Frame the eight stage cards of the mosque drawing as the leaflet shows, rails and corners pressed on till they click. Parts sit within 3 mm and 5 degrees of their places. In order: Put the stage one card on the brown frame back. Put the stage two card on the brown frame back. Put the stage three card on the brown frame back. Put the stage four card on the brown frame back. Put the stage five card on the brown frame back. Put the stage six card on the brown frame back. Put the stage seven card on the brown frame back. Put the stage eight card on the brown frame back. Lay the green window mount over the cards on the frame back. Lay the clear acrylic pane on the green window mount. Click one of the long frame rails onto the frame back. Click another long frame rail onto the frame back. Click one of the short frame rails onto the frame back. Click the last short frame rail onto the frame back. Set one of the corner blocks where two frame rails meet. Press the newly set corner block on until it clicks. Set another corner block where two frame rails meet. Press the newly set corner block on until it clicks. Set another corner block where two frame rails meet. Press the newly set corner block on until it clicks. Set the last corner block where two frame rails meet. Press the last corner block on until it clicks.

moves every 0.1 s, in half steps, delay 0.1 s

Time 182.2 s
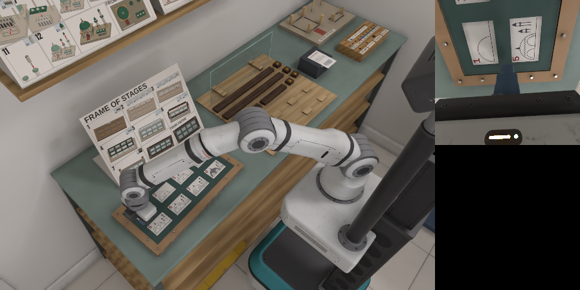C551 R443778385500600500579500439000e525678401

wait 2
R506492517502502496526
R517484540505506491500
R530472569506514485500
R540468590508522479500
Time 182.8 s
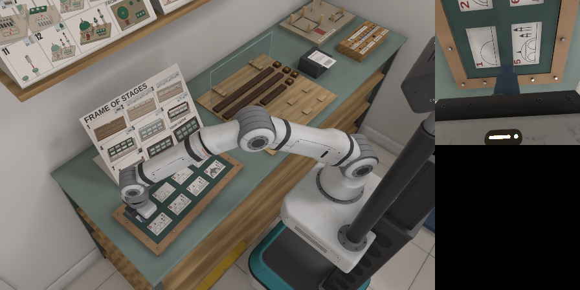C551 R444777388502600502578499438000e525677403

R550462607507534475500
R556460619509544473500
R560458622507552473500
R562460622507556473500
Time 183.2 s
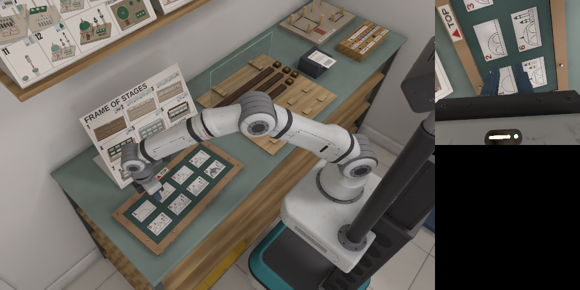C551 R453769408519598504562492422026e527672412

R562462622507558475500
R562460622509560477500
R562460622510560479500
R562462620510560479500
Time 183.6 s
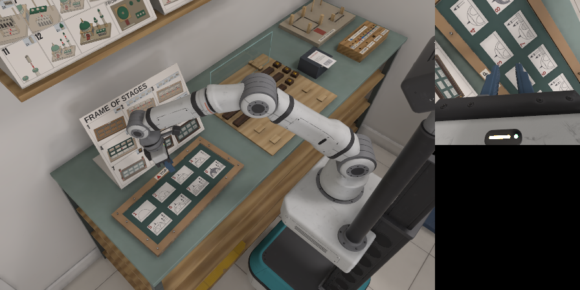C551 R465762433535594498525489404026e529669426

R560464620510562481500
R560464618512562483500
R560464618512560485500
R560464618515560486500
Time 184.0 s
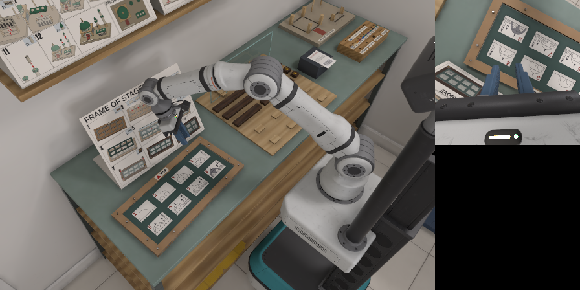C551 R477754457544589487481495402026e534666441

R558466618515562490500
R560466618515562492500
R560466618515560492500
R560468618517560494500
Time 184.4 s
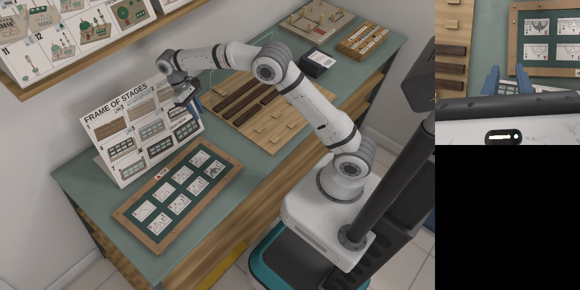C551 R488747481543587477442507419026e541664455

R558470618518562496500
R560472618518562500500
R560474620520562502500
R560476620520564502500
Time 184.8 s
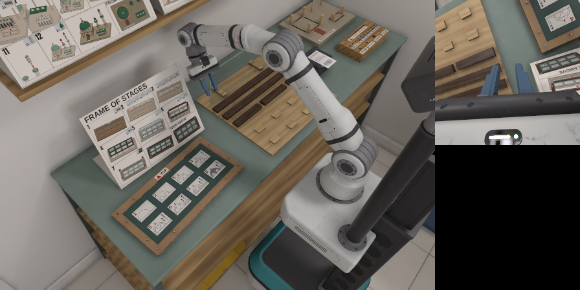C551 R500741505534589470414516452026e550663467

R560478620521564504500
R560484622521564506500
R562488622523566507500
R564492622521566508500
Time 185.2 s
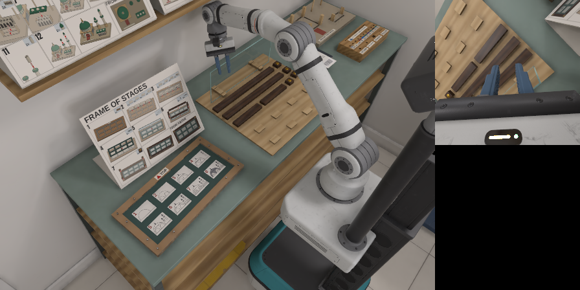C551 R511737530518594471402518497026e560663478

R564498622521566508500
R562504620519566510500
R556508606517560510500
R548506587515550510500
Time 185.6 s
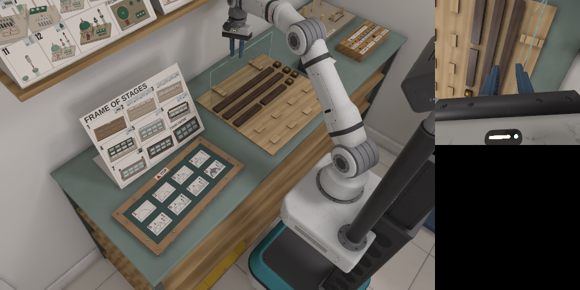C551 R523736555501598480411509544026e570665487

R533504563511534507500
R521502542507522505500
R510502521504512502500
hold
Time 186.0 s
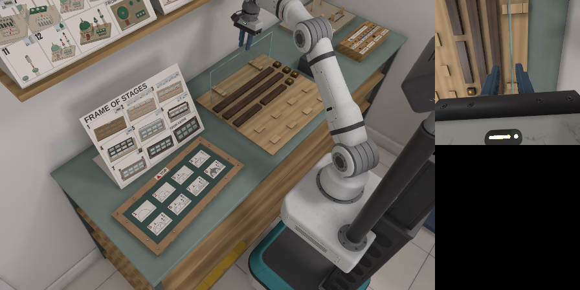C551 R531737569491599489425501567026e576668492

hold
hold
hold
R500514500
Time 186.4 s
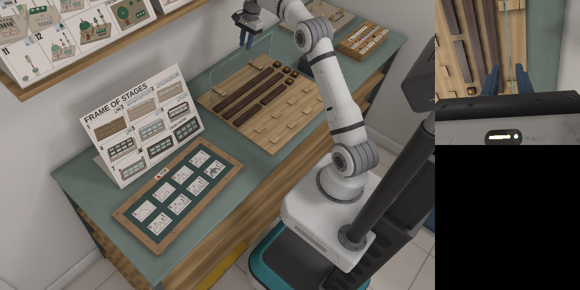C551 R531737570491599490427500568026e576667492

R500528500
R500538500
R500536500
R500530498
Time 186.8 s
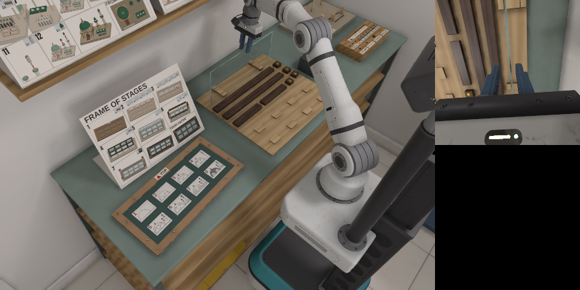C551 R531743570491599490427500568026e576668493

R502524498
hold
R502504500
hold
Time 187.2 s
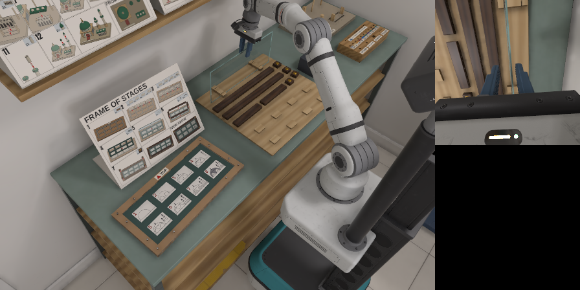C551 R531747570491599490427500568026e575669493

R500500500500500500474
hold
hold
hold
hold
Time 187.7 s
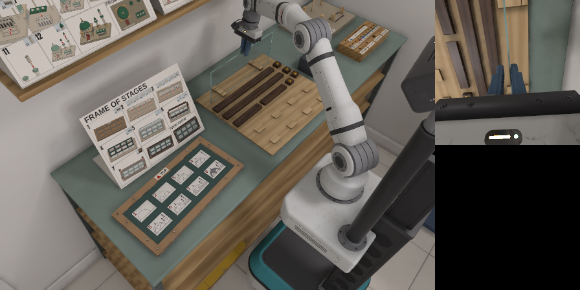C551 R531747570491599490427500568007e575669493

hold
R500492500
R500480500
R500468500
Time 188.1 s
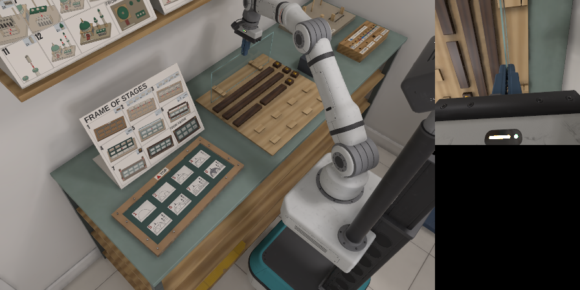C551 R531746570491599490427500568002e575669493

R502462498
R502466498
R500480500
hold
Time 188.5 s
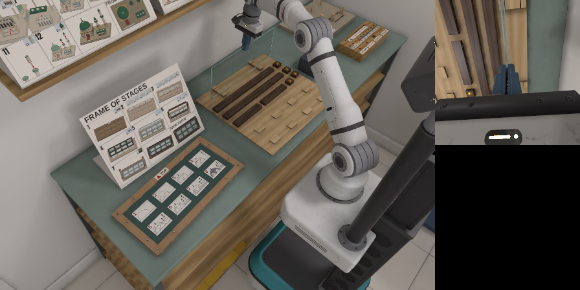C551 R531740570491599490427500568002e576667492

hold
hold
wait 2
R498492482496494496500
R494486460491488491500
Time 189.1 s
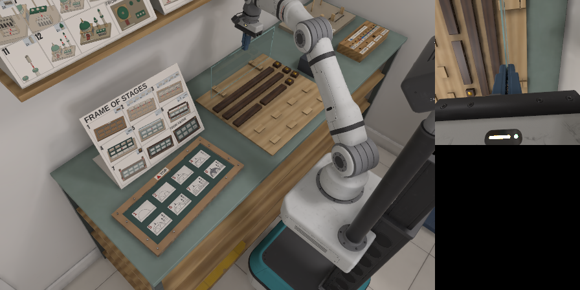C551 R531740570491599490427500568002e576668492

R484484431488478481500
R480486408489468473500
R473488386492460463500
R470486373495454456500
